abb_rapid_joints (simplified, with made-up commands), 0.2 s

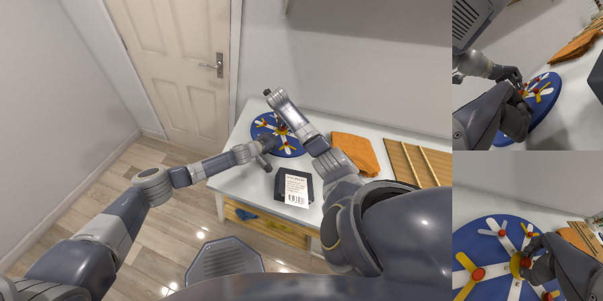R joints 39 60 -60 62 12 -97 87, 590 -417 38, 0 1 -100, 18 -98 -1, 19, tips 15 29 124, 24 61 125, 7 63 125, -10 42 56, -22 42 51. L joints -19 56 -76 52 17 -12 40, 490 -325 20, 25 -48 -84, -39 74 -54, 0, tips 21 -44 80, 17 -47 124, 6 -43 74, -10 -40 66, -22 -38 60. Torso joints 582. Base. Head -12 53. Camera 105 -16 585, 59 -13 -80, -21 -98 0
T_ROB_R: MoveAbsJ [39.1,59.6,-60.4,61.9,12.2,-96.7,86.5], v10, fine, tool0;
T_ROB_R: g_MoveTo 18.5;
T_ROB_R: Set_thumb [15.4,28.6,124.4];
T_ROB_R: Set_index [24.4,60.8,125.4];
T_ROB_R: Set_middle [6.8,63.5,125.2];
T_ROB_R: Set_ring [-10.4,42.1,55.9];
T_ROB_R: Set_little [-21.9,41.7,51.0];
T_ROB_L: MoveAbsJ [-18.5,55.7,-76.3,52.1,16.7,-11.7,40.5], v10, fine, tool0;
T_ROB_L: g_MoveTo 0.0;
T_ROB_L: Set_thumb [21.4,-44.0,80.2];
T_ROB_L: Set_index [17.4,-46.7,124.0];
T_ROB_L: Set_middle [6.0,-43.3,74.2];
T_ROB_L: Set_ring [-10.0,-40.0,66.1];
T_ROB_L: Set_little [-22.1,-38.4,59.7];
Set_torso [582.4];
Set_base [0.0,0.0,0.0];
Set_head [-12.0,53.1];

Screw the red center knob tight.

T_ROB_R: MoveAbsJ [28.0,64.4,-52.7,43.8,10.7,-105.4,104.5], v400, fine, tool0;
T_ROB_R: g_MoveTo 3.9;
T_ROB_R: Set_thumb [16.1,42.8,120.6];
T_ROB_R: Set_index [22.9,55.2,123.5];
T_ROB_R: Set_middle [6.3,56.2,122.5];
T_ROB_R: Set_ring [-10.6,42.3,55.8];
T_ROB_R: Set_little [-21.5,41.7,50.8];
T_ROB_L: MoveAbsJ [-19.1,55.3,-76.4,50.8,16.5,-11.6,40.4], v50, fine, tool0;
T_ROB_L: Set_thumb [21.4,-44.4,80.3];
T_ROB_L: Set_index [17.4,-45.7,123.0];
T_ROB_L: Set_middle [5.9,-43.3,74.1];
T_ROB_L: Set_ring [-10.1,-40.7,66.3];
T_ROB_L: Set_little [-22.4,-38.4,60.3];
